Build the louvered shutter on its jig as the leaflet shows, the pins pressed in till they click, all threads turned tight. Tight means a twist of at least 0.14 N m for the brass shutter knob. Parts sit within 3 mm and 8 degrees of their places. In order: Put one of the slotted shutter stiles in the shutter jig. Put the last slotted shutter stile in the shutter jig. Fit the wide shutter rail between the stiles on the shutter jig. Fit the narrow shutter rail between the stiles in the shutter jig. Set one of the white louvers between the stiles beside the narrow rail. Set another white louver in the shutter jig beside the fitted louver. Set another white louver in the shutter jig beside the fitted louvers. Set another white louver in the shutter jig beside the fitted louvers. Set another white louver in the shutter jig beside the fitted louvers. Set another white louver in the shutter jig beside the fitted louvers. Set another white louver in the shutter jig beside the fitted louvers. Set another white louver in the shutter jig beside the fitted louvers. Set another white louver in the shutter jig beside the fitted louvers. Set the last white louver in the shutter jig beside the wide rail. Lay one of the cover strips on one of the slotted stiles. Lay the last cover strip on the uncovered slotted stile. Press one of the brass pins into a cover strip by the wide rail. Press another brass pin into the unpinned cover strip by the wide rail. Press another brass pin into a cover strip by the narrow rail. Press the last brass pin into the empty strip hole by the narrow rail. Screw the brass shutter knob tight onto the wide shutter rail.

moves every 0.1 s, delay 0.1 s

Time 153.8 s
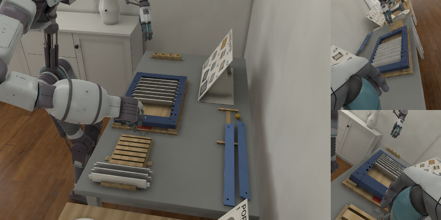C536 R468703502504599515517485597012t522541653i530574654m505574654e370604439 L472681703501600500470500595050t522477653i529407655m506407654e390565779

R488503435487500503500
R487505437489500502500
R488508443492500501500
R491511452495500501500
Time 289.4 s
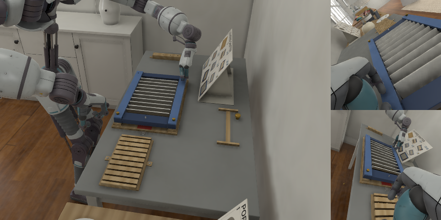C536 R432682485499600500561500579029t524524634i524593636m509555593e322577446 L530713627501600501518499598010t524462634i526420635m509446593e465639732

L500505502
L500494502t500508504
L499482504e499489508
L493473512t500505501
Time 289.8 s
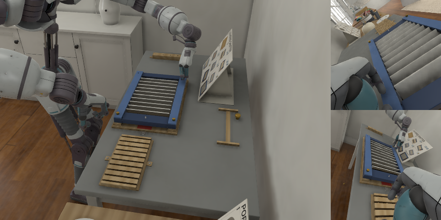C536 R433682485499600500561500579029t524524634i524593636m509555593e322577446 L530711627501600501518499598015t524468638i526420635m509446593e465639733

L484471521499498500500t500497496
L472476534500496500500t500494495
L464478544500493500500
L460481551500491501500
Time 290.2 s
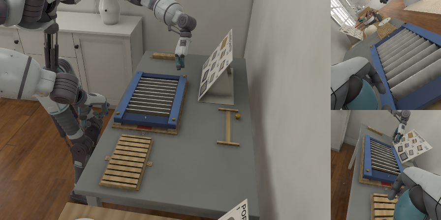C536 R433682485500600500561500579029t524524634i524593636m509555593e322577446 L522699637502600501514499599013t524466634i526420635m509446593e459631743

L459484553499489501500
L459486552499488501500e446459546
L459486552499487501500
L459486552500487501500
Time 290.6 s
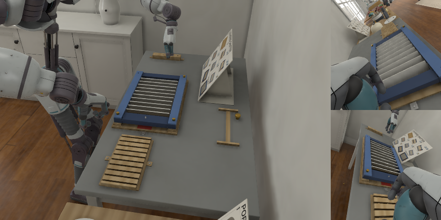C536 R433682485500600500561500579029t524524634i524593636m509555593e322577446 L508693656502600500500500600011t524464633i526420635m509446593e438617764

L459487552500487501500
L459487552500488501500
L459487552500488501500
L460487551500490501500
